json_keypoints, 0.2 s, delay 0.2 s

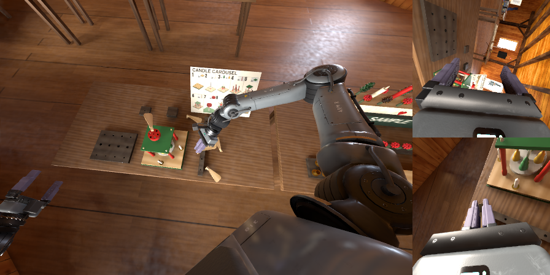R 393 -113 192, -8 67 -74, 95 -17 -25, 11. L 600 457 310, 73 -61 -31, 24 -20 95, 94. Base. Head -35 69. Camera 206 -32 873, 30 -21 -93, -57 -82 0
{"right": {"points": [402.5, -193.4, 280.6, 378.6, -110.9, 195.4, 408.3, -116.1, 187.7]}, "left": {"points": [512.8, 530.2, 347.1, 614.1, 446.0, 363.5, 586.7, 468.6, 255.6]}, "base": [0.0, 0.0, 0.000], "head": [-0.611, 1.200]}

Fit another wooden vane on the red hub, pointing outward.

{"right": {"points": [481.3, -140.5, 327.6, 456.4, -66.6, 235.8, 476.5, -66.6, 232.6]}, "left": {"points": [513.0, 530.4, 347.3, 614.2, 446.1, 363.7, 586.9, 468.8, 255.8]}, "base": [0.0, 0.1, 0.000]}
